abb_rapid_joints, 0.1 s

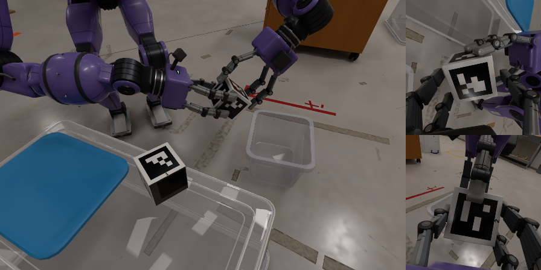R joints 63 30 -51 104 -127 27 -31, 496 243 415, 16 92 -36, 99 -16 4, 77. L joints 29 67 5 102 105 -77 -1, 495 283 427, -8 -68 -73, -15 -72 68, 100. Torso joints 71. Camera 965 32 782, -67 22 -71, 33 94 -2
T_ROB_R: MoveAbsJ [63.3,29.7,-50.8,103.7,-126.8,27.4,-30.7], vmax, fine, tool0;
T_ROB_R: g_MoveTo 77.2;
T_ROB_L: MoveAbsJ [29.5,67.4,5.4,102.0,104.9,-77.5,-1.4], vmax, fine, tool0;
T_ROB_L: g_MoveTo 99.9;
Set_torso [70.5];

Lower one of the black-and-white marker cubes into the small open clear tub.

T_ROB_R: MoveAbsJ [63.3,29.8,-50.8,103.7,-126.7,27.3,-30.8], vmax, fine, tool0;
T_ROB_R: g_MoveTo 66.4;
T_ROB_L: MoveAbsJ [29.4,67.2,5.3,102.3,104.5,-77.1,-1.2], vmax, fine, tool0;
